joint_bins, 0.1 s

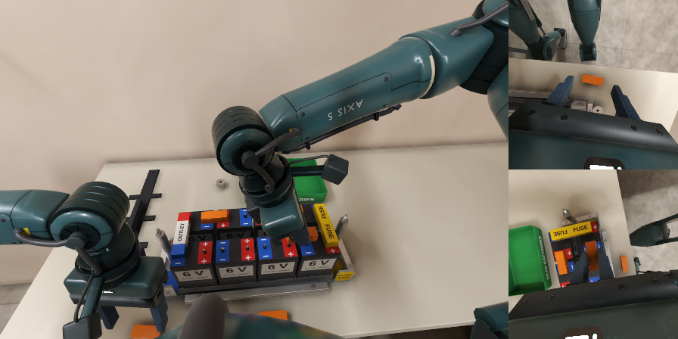R joints 111 22 -106 122 -72 98 11, 307 -127 153, -5 -43 -90, -100 9 1, 17. L joints 92 44 -104 135 -85 83 -103, 249 149 71, -23 6 -97, 22 98 0, 70. Torso joints 350. Base. Head -10 42. Camera 112 -14 485, 73 -13 -67, -17 -98 0

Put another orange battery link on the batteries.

128 128 128 128 128 128 128 1 128 128 128 128 127 128 128 162 128 128 128 128 128 128
